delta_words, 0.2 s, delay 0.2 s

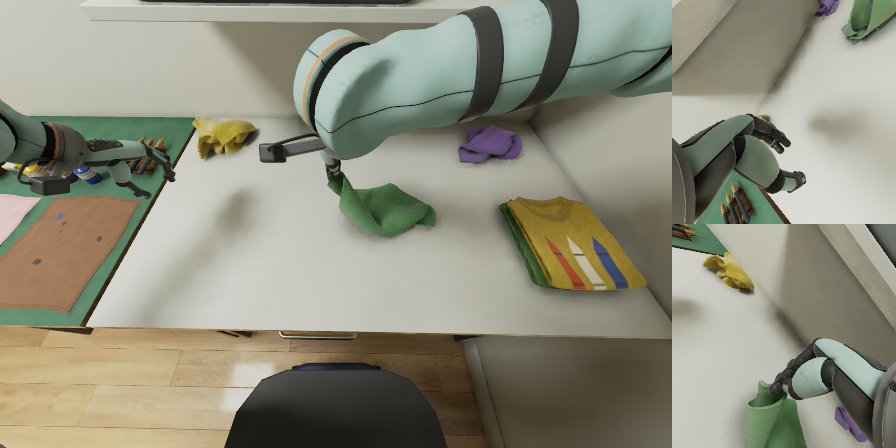R -6 276 279, 0 100 0, -6 0 100, 0, tips 7 41 102, 16 27 98, 3 46 107. L -339 320 290, 0 100 0, -48 0 -88, 37, tips 12 -15 104, 18 -64 105, 4 -64 105. Base. Head 0 41. Camera 1222, 0 85 53, 100 0 0

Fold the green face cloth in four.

R right 28 up 52 away 1 ccw 10t512534475i499488491m501481489 L right 0 close 1t500500500i500500500m500500500 B500500500 E500500
